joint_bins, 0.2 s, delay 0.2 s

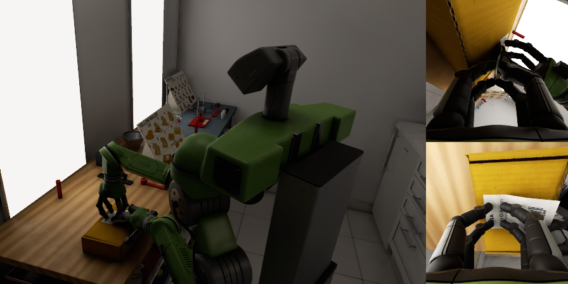R joints -35 36 43 26 135 127 -37, 561 141 86, 5 3 -100, -89 -46 -5, 12, tips 19 -14 146, 18 13 146, -18 13 146, -18 -14 146. L joints -17 -46 34 121 152 50 27, 482 122 108, 92 -10 -38, 39 38 84, 1, tips 19 10 146, 18 -7 146, -18 -9 145, -18 4 145. Torso joints 663. Base. Camera -339 663 848, 59 -70 -40, -74 -67 8

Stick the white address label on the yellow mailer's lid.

128 128 128 128 128 128 128 29 128 128 128 128 130 129 128 128 128 128 128 128 128 128 128 128 128 128 128 35 128 128 129 128 126 128 128 128 128 128 128 128 128 128 128 128
